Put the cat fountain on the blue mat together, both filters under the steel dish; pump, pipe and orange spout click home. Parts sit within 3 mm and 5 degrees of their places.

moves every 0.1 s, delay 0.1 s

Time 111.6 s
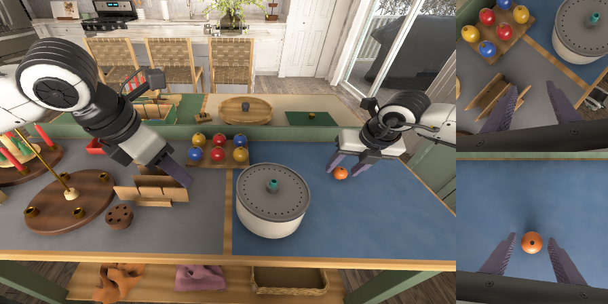C540 R586604354507594533598499480062e622536269 L471577325527591530575500433056e385538281 E500540

hold
R500501500
hold
hold
R500500500501500500460
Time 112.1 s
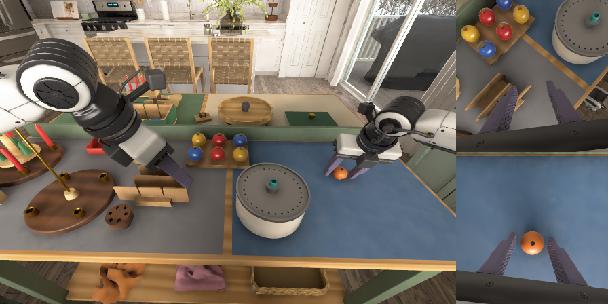C540 R586606354507594533598499480062e622536269 L471577324527592530575500433056e385538281 E500540

R500500500501500500460
R500500500500500500460
hold
R500500500500500500460
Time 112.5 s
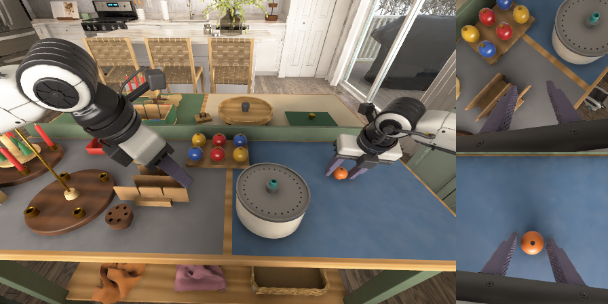C540 R586606354507594534598500480047e622537269 L471577325527592530575500433056e385538281 E500540

R500500500500500500460
hold
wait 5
R500493500
R498485499
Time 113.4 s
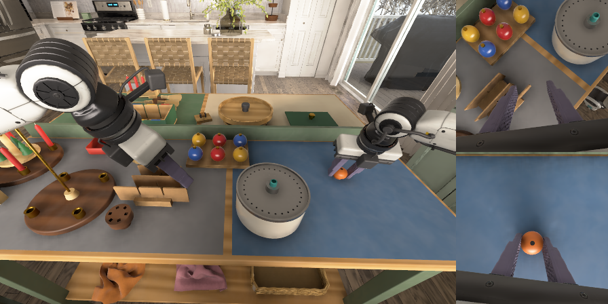C540 R586606354507594534598500480040e622537269 L471577325527592530575500433056e385538281 E500540

R489475495500497500500
R479469490500494500500
R472465486499492500500
R467465484499490500500
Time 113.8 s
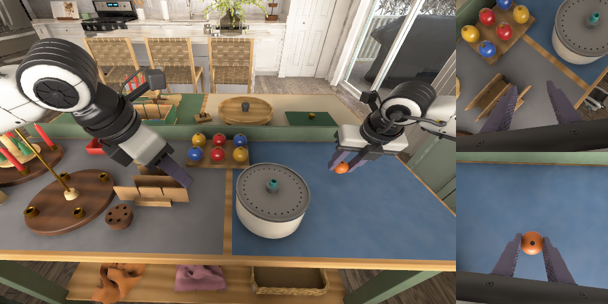C540 R581596352506594535599500484040e622534268 L471577325527592530575500433056e385538281 E500540

R464468483500489500500
R463471482500489500500e493485507
R460474481499489500500
R458478480499489500500
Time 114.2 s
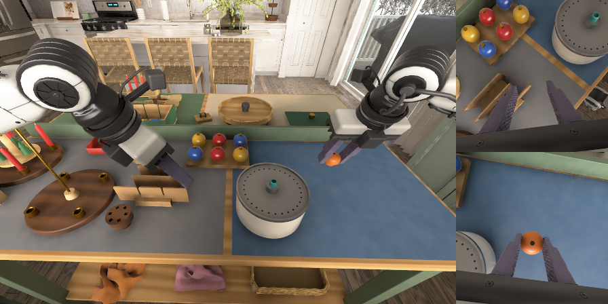C540 R565582344501594535600499500040e620528271 L471577325527592530575500433056e385538281 E500540

R457483479500489500500
R456487478500488500500
R454492478499489501500
R455498478499490501500e481491516
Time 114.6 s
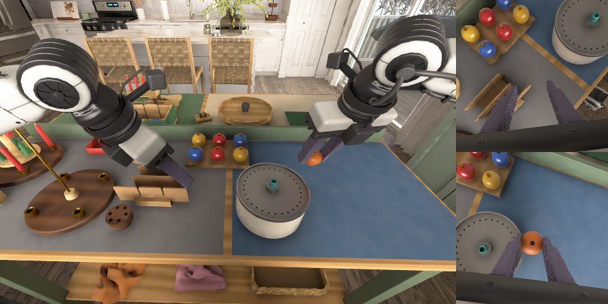C540 R546574335495594535598499518040e615523277 L471577325527592530575500433056e385538281 E500540

R461502481500492500500
R468504484500493500500
R478504489
R488504494
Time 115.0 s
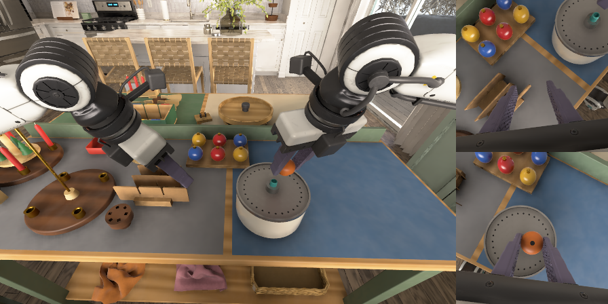C540 R529573326491594533595498531040e606520284 L471577324527592530575500433056e385538281 E500540

R494505497
R498506499
R500504500
hold
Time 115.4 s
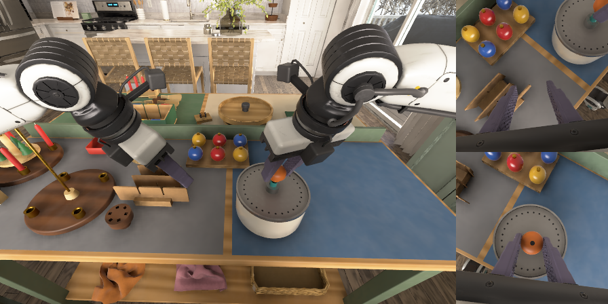C540 R525576324490594533595499531040e604521285 L471577325527592530575500433056e385538281 E500540

hold
R500502501500499500500
R500505502
R500506502
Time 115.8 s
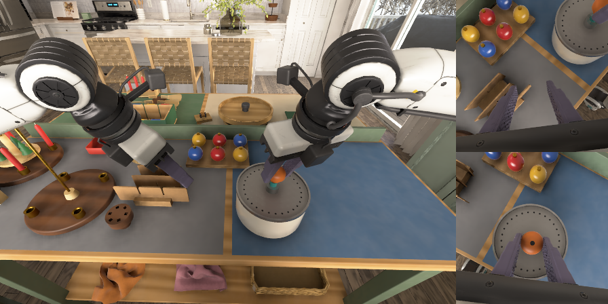C540 R525577324490594533595499532040e605521285 L471577325527592530575500433056e385538281 E500540

R500505501
R500507500
R500509499
R500507500
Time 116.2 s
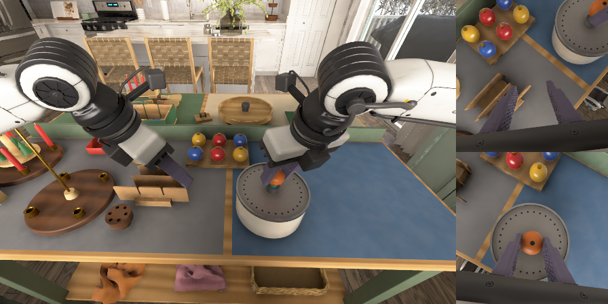C540 R525580325490594533595499532040e605523285 L471577325527592530575500433056e385538281 E500540

R500504500500500501500
R500502500
hold
hold
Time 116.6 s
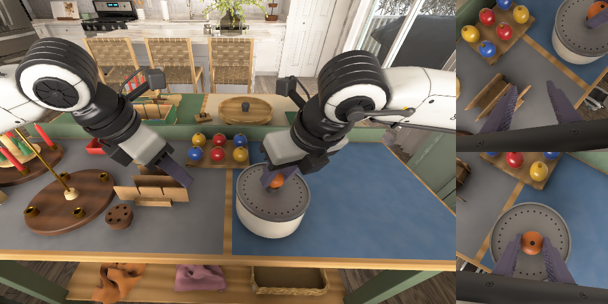C540 R525581325489594533595500532040e605524285 L471577325527592530575500433056e385538281 E500540

R500507500
R500512500499500499500
R501517500
R501520500497500499500
R501522500
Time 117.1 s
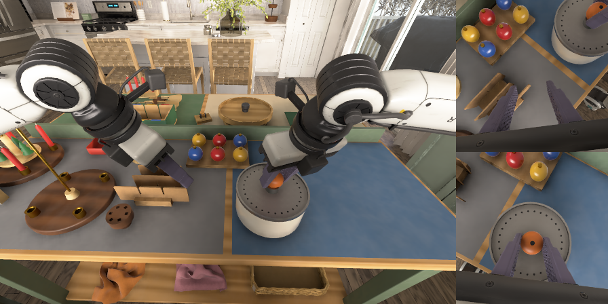C540 R525582326489593534595499532040e605524286 L471577325527591530575500433056e385538282 E500540

R501523500
R501524500
hold
hold
R501516500
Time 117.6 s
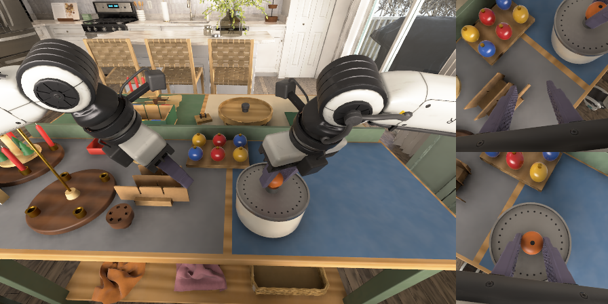C540 R525582326489593534595499532040e605525286 L471577325527591530575500433056e385539282 E500540

R501510500497500499500
R501505500
R501502500499500499500
R501499500
